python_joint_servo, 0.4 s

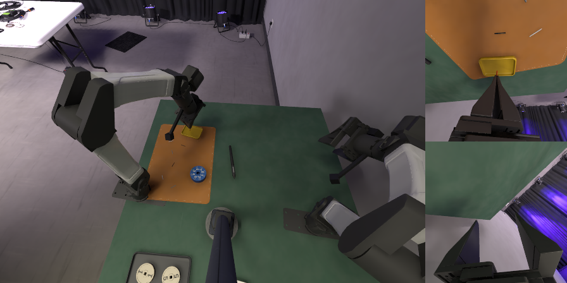R joints -32 -34 141 36 53 2, 297 -326 114, 72 26 -64, 14 85 50, 75. L joints 23 0 118 43 90 -2, 337 184 60, 29 -13 -95, 42 91 1, 1. Camera -91 12 633, 54 10 -83, 18 -98 0
right.servo_j([-0.559, -0.590, 2.466, 0.624, 0.927, 0.032])
right.gripper.move(0.075)
left.servo_j([0.399, 0.001, 2.064, 0.754, 1.566, -0.036])
left.gripper.move(0.001)

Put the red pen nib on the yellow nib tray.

left.servo_j([0.395, 0.036, 2.065, 0.723, 1.565, -0.040])
